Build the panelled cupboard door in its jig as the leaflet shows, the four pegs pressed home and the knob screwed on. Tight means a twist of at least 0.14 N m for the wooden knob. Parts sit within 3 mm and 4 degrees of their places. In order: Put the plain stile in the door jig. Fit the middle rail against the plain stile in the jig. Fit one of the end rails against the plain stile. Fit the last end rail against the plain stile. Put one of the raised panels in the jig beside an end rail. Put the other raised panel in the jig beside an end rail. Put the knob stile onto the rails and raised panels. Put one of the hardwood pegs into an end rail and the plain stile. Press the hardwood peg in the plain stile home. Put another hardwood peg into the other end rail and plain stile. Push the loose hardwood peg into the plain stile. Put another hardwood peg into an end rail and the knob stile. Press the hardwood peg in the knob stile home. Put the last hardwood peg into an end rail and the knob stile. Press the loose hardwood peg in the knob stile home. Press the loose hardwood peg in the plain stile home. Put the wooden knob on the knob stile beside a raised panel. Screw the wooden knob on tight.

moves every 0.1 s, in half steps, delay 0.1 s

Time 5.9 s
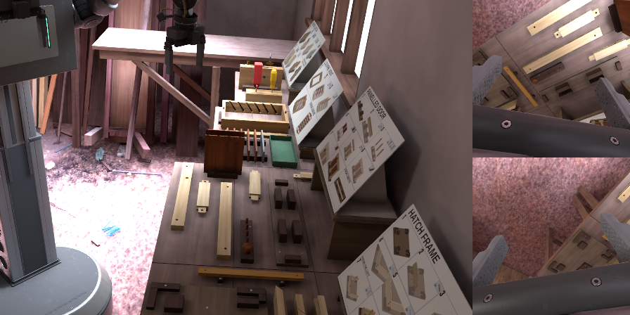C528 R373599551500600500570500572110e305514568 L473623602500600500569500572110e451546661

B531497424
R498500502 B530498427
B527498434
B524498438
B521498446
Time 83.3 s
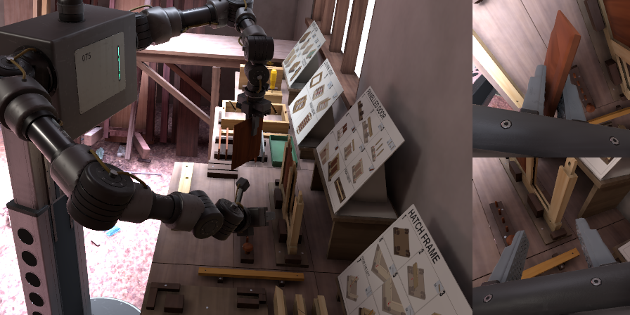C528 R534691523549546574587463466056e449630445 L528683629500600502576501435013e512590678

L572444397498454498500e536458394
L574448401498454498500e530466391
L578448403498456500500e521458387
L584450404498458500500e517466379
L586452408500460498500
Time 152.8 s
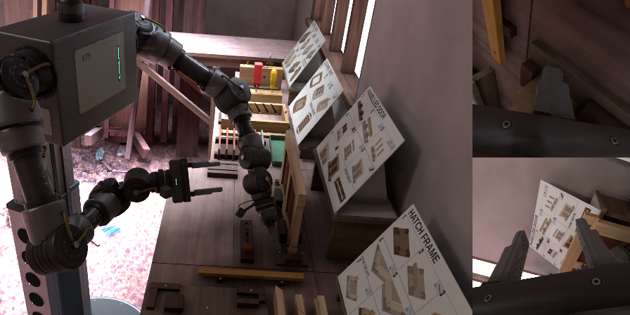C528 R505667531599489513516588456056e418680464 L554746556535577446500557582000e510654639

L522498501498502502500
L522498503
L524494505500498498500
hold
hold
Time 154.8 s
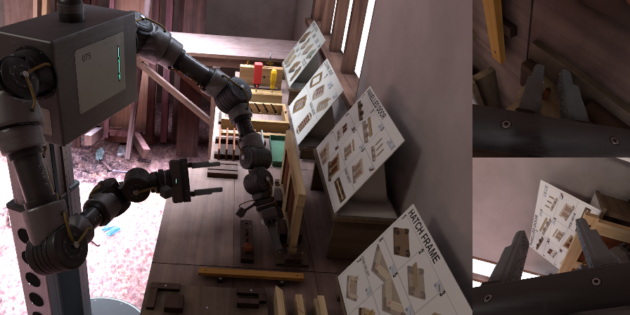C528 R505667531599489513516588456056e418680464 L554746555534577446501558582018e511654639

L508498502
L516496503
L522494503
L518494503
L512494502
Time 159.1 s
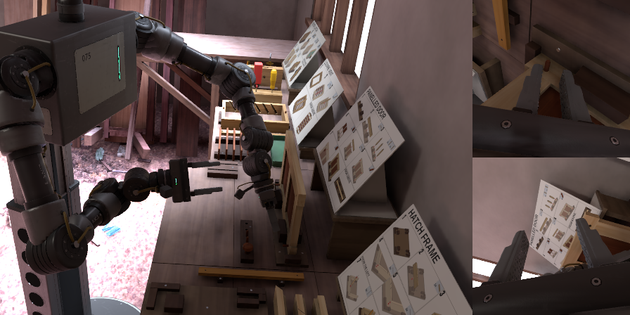C528 R505667531598489514516588456056e418680464 L550734565533580450507550586021e514643651

L403488530568556493500e537440428
L413490530562554497500
L435494525548542500500
L463496516530526501500
L482500509516512501500
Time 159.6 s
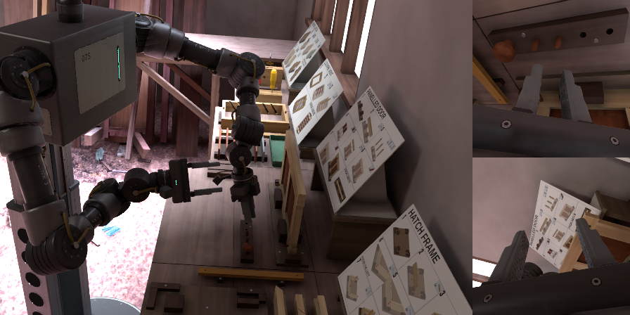C528 R505667531599489513516588456056e418680464 L530731572524595482546506589021e521632638

hold
hold
hold
L502510498
L504524498
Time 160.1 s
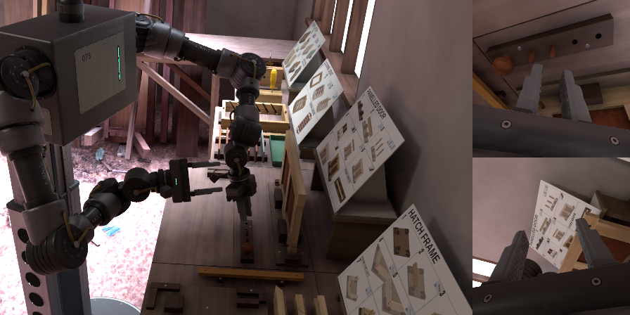C528 R505667531599489513516588456056e418680464 L528731573523597487550500586021e521631635

L508542496
L510552496
L508550496
L506542496498500500500e492522488
L504530496
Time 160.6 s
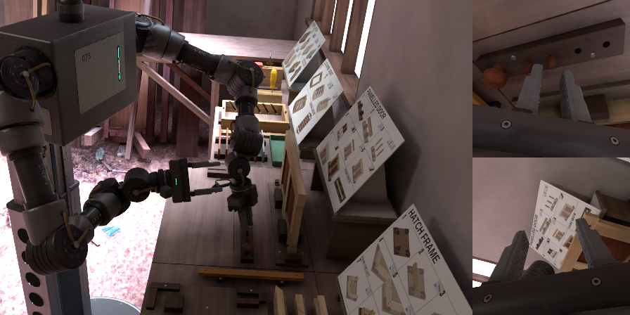C528 R505667531599489513516588456056e418680464 L529740573522597487550500586021e519637633

L502520500
L500510500
hold
hold
L500500500500500500478
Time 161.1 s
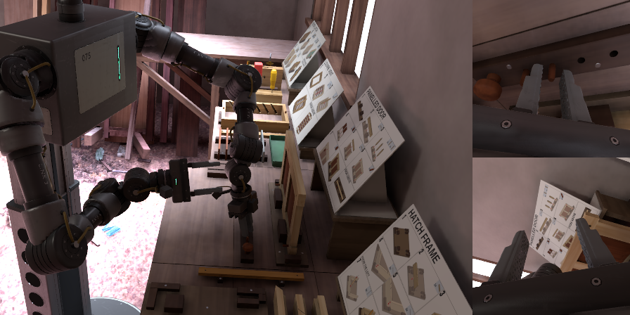C528 R505667531599489513516588456056e418680464 L530745572522597486550501586021e518640631

hold
hold
hold
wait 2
L500490500
L500476500500498500500
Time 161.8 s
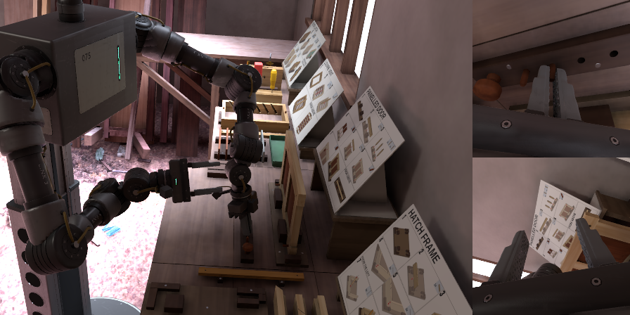C528 R505667531599489513516588456056e418680464 L530745572522597486550501586006e518640631

L498452500496494502500
L494432500486486505500
L496412508468468509500e506460590
L505402516451448514500e491466630
L521404533437432515500e469478661
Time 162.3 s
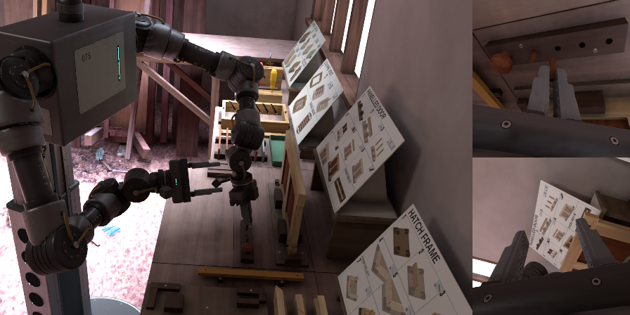C528 R505667531598489514516588456056e418680464 L529732572521596479541510591006e520634640

L534414547430422513500
L529438565430420511500
L513458576430418507500
L483480583436420503500
L459494586444420502500e396550598
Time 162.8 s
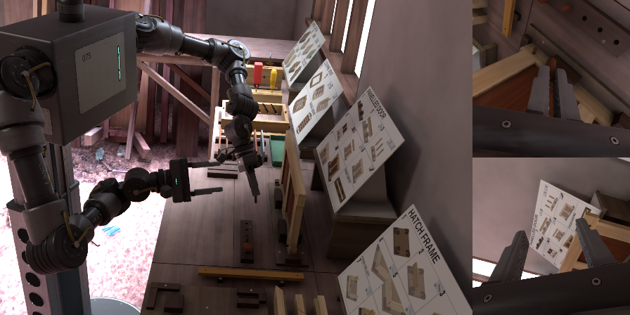C528 R505667531598489514516588456056e418680464 L535714584536577448480561577006e506634679

L452496594450416502500e403554572
L458492608454410504500e408560550
L481484623454408502500e417560531
L506478636452404498500
L532470641448404492500
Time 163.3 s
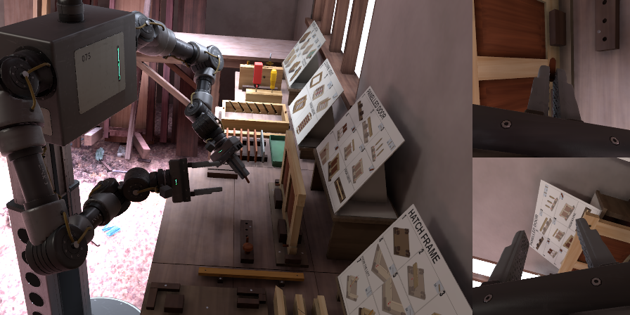C528 R505667531598489514516588456056e418680464 L526711608570557457443581515006e484645697

L551464632445408484500e430564501
L567458619439414474500e420574491
L574458607437420469500e417586477
L576460589441430466500e434582463
L571470565453446472500e456572456
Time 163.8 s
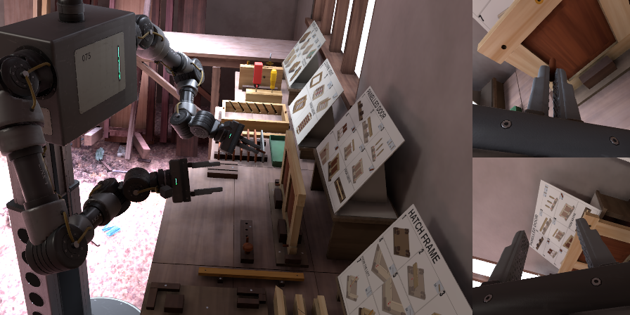C528 R505667531598489514516588456056e418680464 L540701638594533496472573438006e466660698

L558480540471466479500e476548461
L539494518486484491500e489528476
L518500507e496510490
L506502502
hold
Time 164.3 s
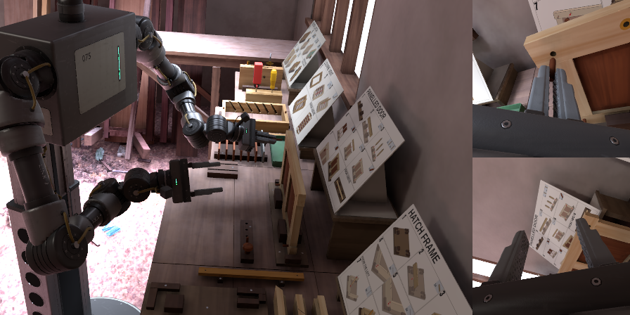C528 R505667531599489513516588456056e418680464 L552696647597521515500558418006e461670691

hold
hold
L504500500
L508500500e494506496
L514500499e492508494
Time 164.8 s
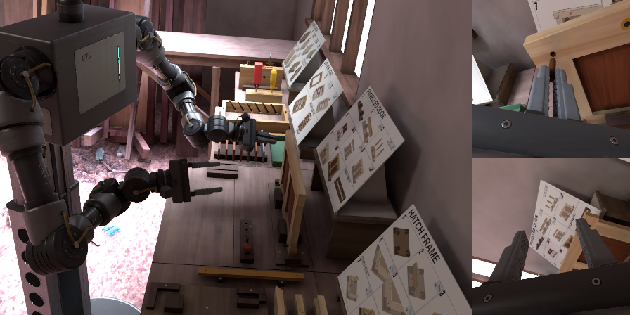C528 R505667531599489513516588456056e418680464 L553696647597521515500558418006e461670691

L516502499e494508494
L518500501
L516500499
L514498499
L510498500
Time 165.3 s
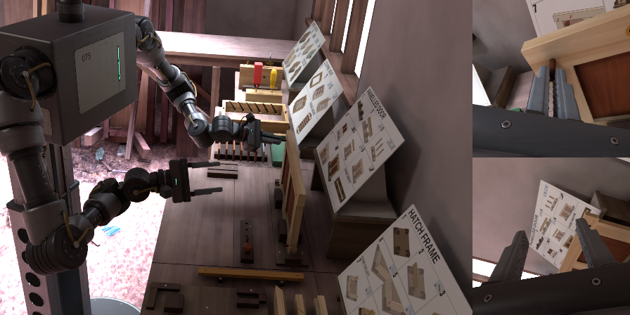C528 R505667531599489513516588456056e418680464 L557697647597521515500558418006e460671690

hold
hold
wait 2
L512500500e498504496
L522500499500500502500e496510490
L528500499500500506500e492514488
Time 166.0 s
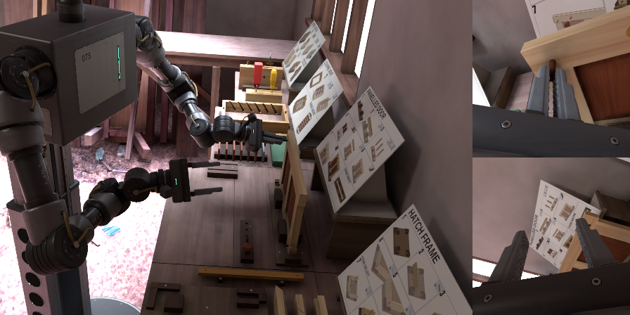C528 R505667531599489513516588456056e418680464 L558696647597521515500558418006e461671689

L522502499500500508500e488516489
L504500500500500500500e480516491
L484500499500500492511
L482500501
hold
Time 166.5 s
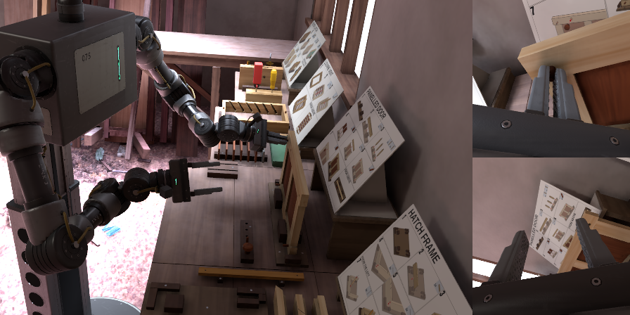C528 R505667531599489513516588456056e418680464 L561696647596522515500558418009e457675687

hold
L500500498
L492498496
L482496497
L476494497
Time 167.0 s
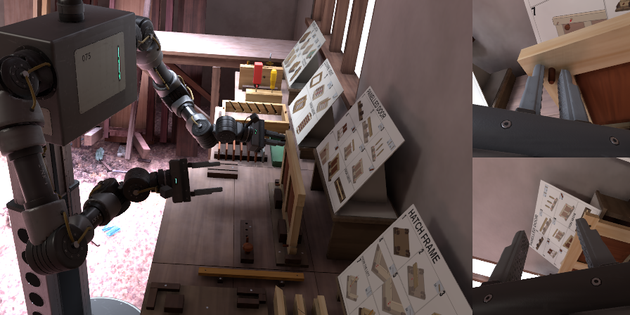C528 R505667531599489513516588456056e418680464 L560696647597521515500558418017e456676687

L478494497
hold
hold
L500500500
L500500500500500500482
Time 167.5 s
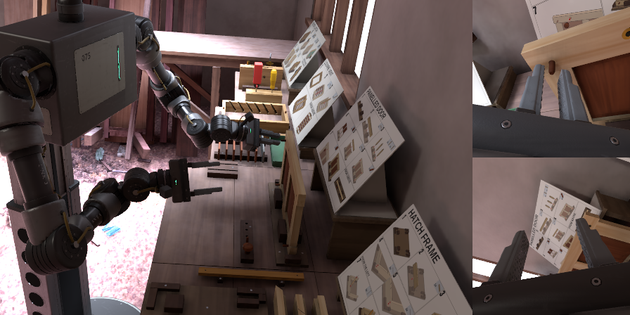C528 R505667531598489513516588456056e418680464 L556696646597521515500558418017e454676687

hold
hold
hold
hold
hold
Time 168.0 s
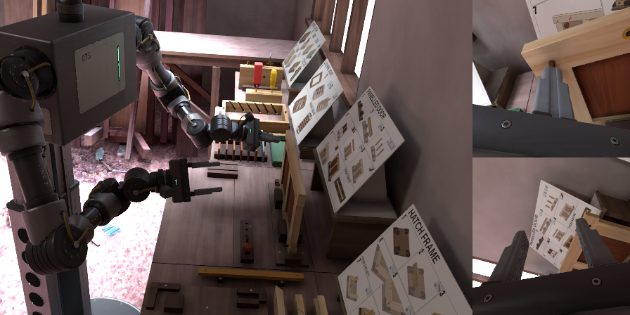C528 R505667531599489513516588456056e418680464 L556696646597521515500558418000e453676687

L502498500
L508498500
L516498499500500504500
L526500499500500508500
L530500501500500510500
L532502501500500510500
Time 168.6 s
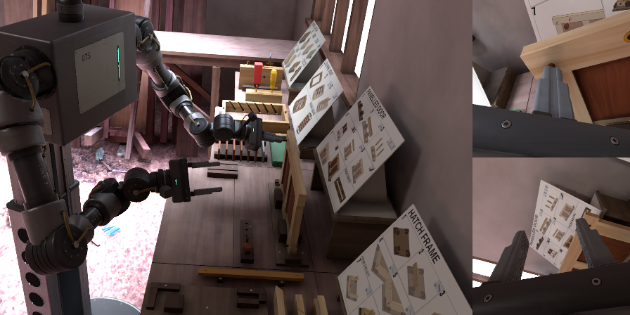C528 R505667531598489513516588456056e418680464 L558695646596523515499558418000e456676687

L532502501500500510500e516496499
L538504502498500508500e512502494
L542504504498500506500e508506490
R510504500 L544506502500500504500e506508488
L540510504e501510486
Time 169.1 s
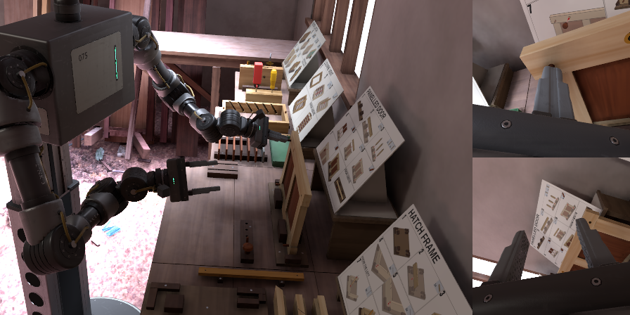C528 R503666531598489514516588456056e418680464 L562694646594530515495557418000e458676686

L534514507e497512486
L522514509500500498500e483516487
L506512510500500494500e467522483
L490512508500500490500e455522484
L476508505499500486500e454518490
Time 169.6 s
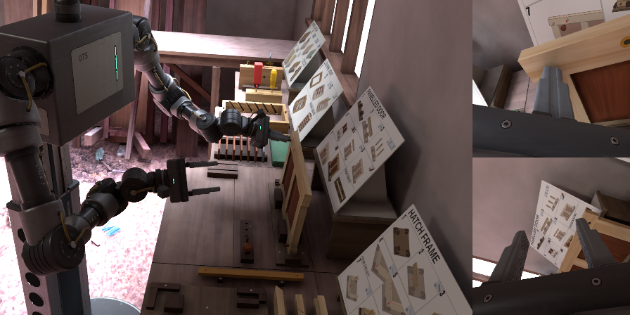C528 R504667531598489513516588456056e417680464 L562694645594530515495557418000e454680682

R504502502 L468506503499500486500
L470506503502500490500
L478500501500500494518
L488498500
hold
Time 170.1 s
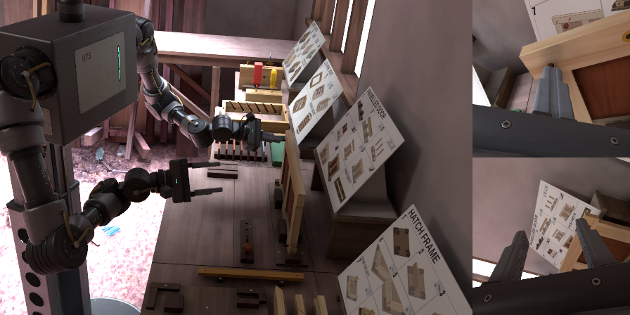C528 R505667531599489513516588456056e418680464 L556695646597521515500558418000e445683681

hold
hold
hold
L504502500
L514504501
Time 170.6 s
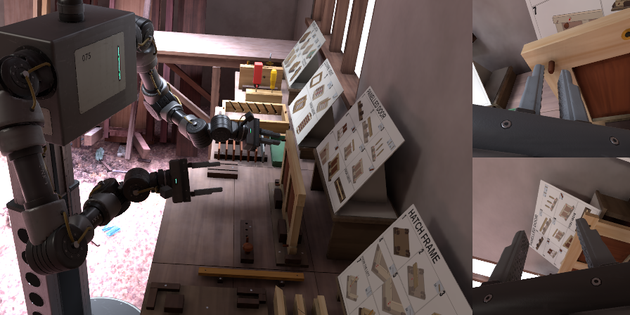C528 R505667531599489513516588456056e418680464 L556695646597521515500557418018e444683681

L522504503
L524504505
L518504503
hold
hold
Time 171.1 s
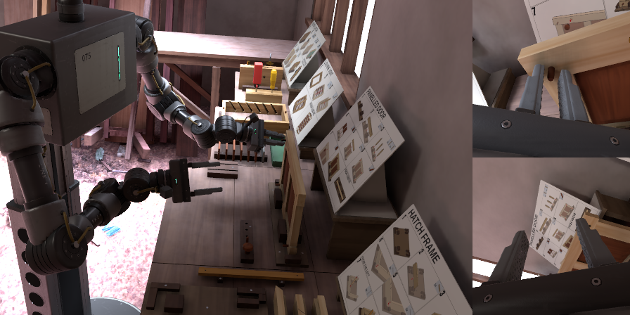C528 R505667531599489513516588456056e418680464 L560696647597521515500557418018e447682680

hold
L500500500500500500482
hold
hold
hold
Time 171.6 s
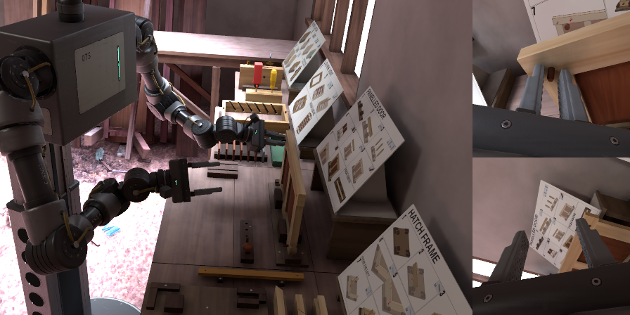C528 R505667531599489513516588456056e418680464 L560697647597521515500557418011e447682680

hold
hold
L498500500502500498500
L494498498502500496500
L488498498500500494500
L482498499500500492500
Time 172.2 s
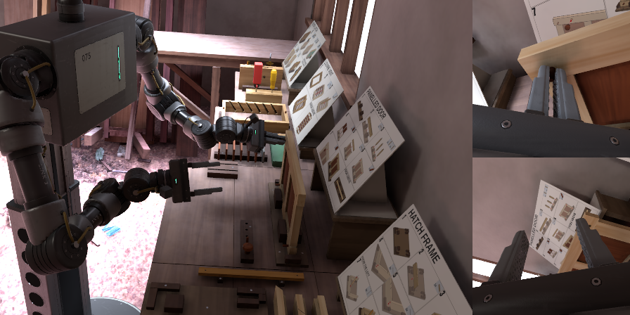C528 R505667531599489513516588456056e418680464 L560697647597520515501558419006e447683680

L482500499500500492500
L486500499
L492498500500500498500
hold
hold
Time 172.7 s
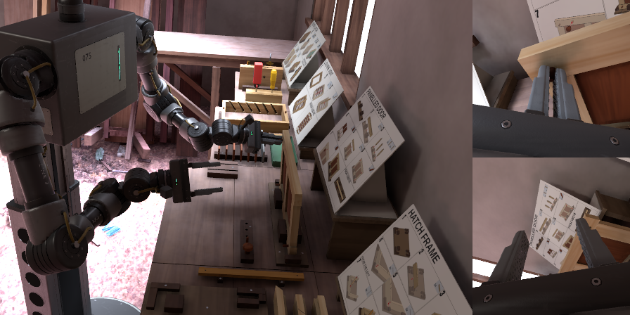C528 R505667531599489513516588456056e418680464 L557697647598515515504557418006e444683680

L500498500500500502500
L508498500500500506500
L514500499500500508500e520494507
L516498499500500508515
L512500500
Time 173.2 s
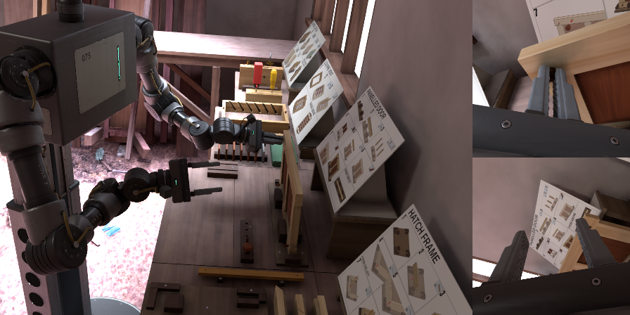C528 R505667531598489514516588456056e418680464 L558697647597519515502558418006e446683680

hold
L500500500
R498498494 L496498500
R499500470 L488496498
R502500444 L476496493502502500500
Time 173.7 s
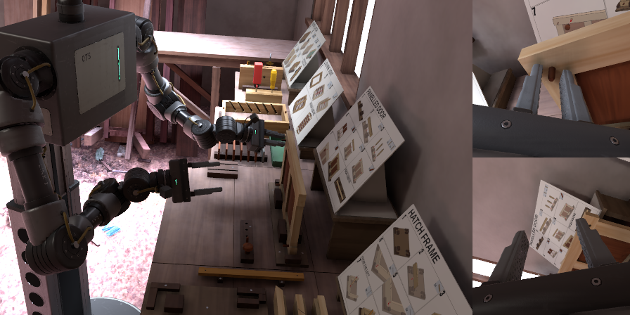C528 R505667531598489514516588456056e417680464 L560696647597521515500558418021e448682681

R501500426 L465498477508514500500
R499500428 L460500460518528497500
R500500452 L468508441532550495500
R501500482 L477518427544566492500e521432577
L485526421552574488500
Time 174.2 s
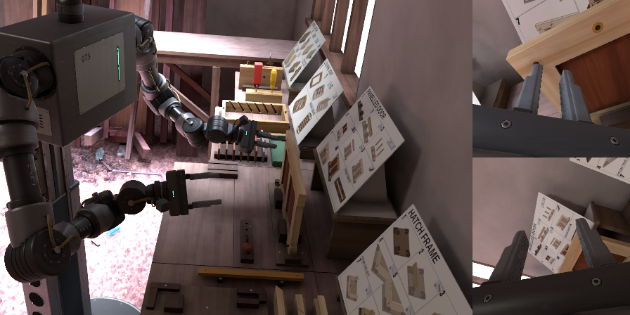C528 R505667516598489514516588456056e413673451 L552696639598518499487567427021e443678688

L485530417553578484500
R500500500 L480530411557580478500
L476526411559582472500
L474528413559582466500
L475530417558582462500
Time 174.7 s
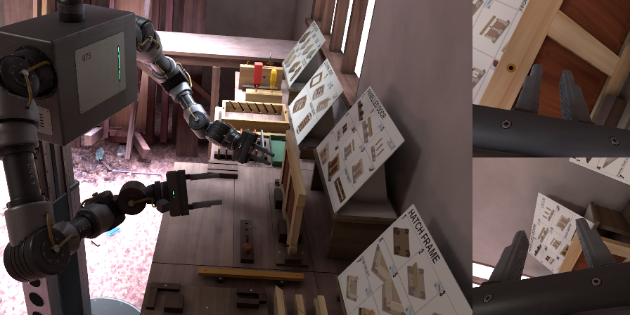C528 R505667516598489514516588456056e412673451 L547703619583516446470594482021e455664700

L475534419558580458500
L473534419560580454500
L473534421560580452500
L473534423560580450500e597466462
L475536427560580450500
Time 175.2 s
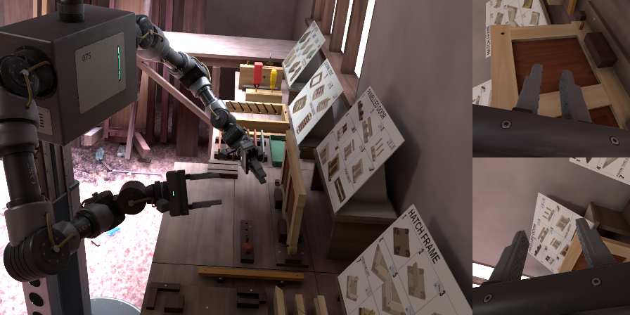C528 R505667516599489513516588456056e412673451 L540711599541529414514591538021e473656697

L475538429562578449500
L477538431562578451500
L477538433564576451500
L479538437564574455500
L479540437566572457500
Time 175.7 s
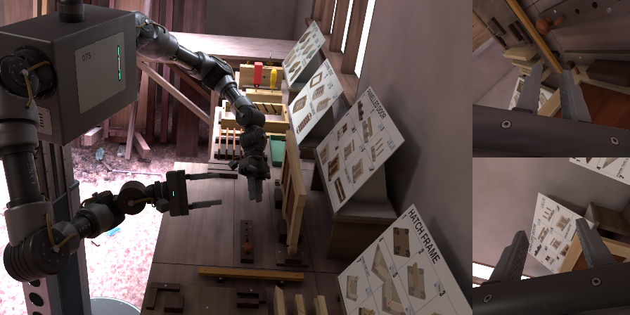C528 R505667516599489513516588456056e412673451 L534721581504563423576548544021e496650681

L484538443567566463500
L486532447563560467500e574470347
L490524456553548474500
L495516470537532482500
L495508486522516491500
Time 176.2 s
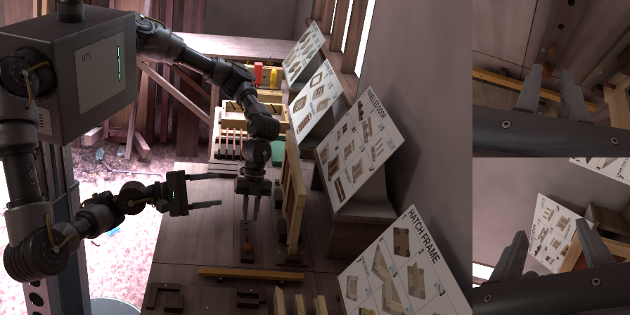C528 R505667516599489513516588456056e412673451 L530730568498594465600505507021e515644647

hold
L500500502
hold
hold
hold
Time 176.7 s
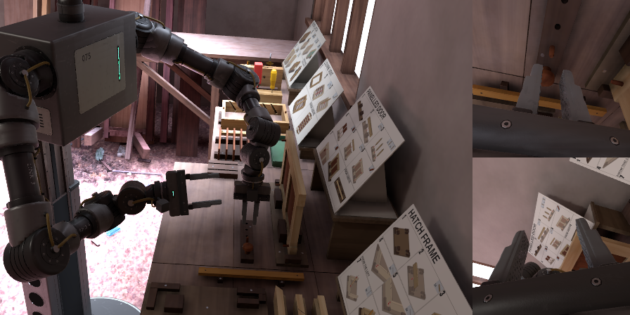C528 R505667516598489514516588456056e413673451 L530731566500597475600500500021e516643639

L498500498
L496500498
hold
R500500500
hold
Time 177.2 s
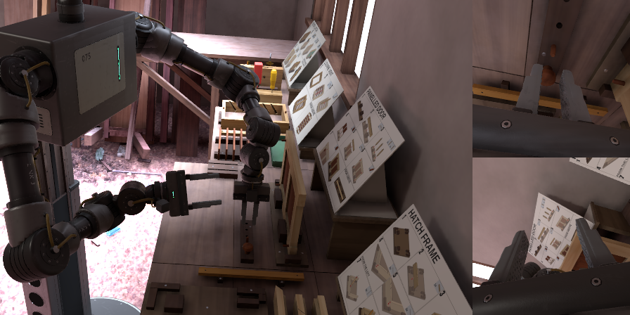C528 R505667516598489514516588456056e412673450 L529731566500597474600500500021e516643639

hold
L500512498
L502526496
L500542494
L502550492
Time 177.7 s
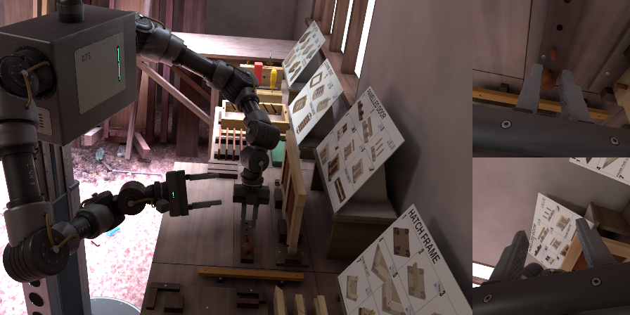C528 R505667516598489514516588456056e412673450 L529734565500597475600500500021e516644638

L500550492
L502542492498500498500
L500532494
L498520496
L500508498
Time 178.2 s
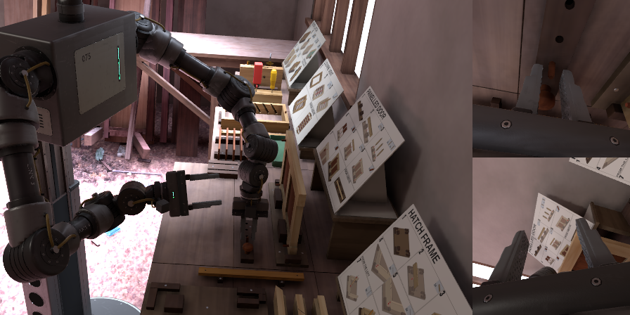C528 R505667516598489514516588456056e412673450 L529744563500596474600500500021e513650635

hold
hold
L500500500500500500478
hold
hold
hold
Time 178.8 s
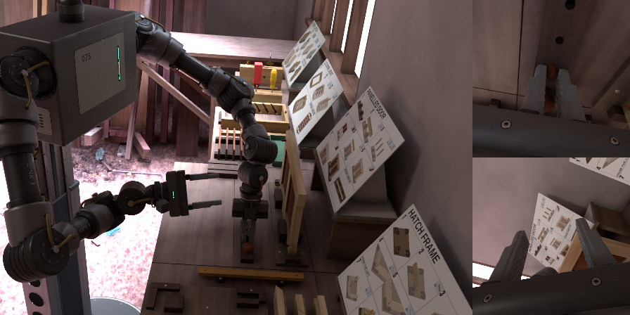C528 R505667516598489514516588456056e412673450 L529745563500596474600500500007e513651634

hold
hold
hold
hold
L500500502
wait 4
Le488520502
